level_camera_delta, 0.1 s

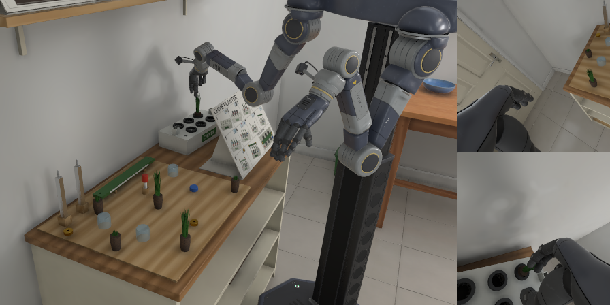R -122 612 1816, 0 100 1, -26 -1 97, 34, tips 15 22 124, 24 72 126, 7 71 125, -9 40 66, -22 40 58. L 182 451 945, 0 100 0, 81 0 59, 96, tips 15 12 123, 21 -106 124, 4 -106 125, -13 -107 122, -28 -104 102. Base. Camera 835, 2 45 89, 100 -5 0

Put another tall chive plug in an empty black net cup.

R494498448500491500501t500499500m500500500r500500500l501500501 L500500500500500500500 B500500500
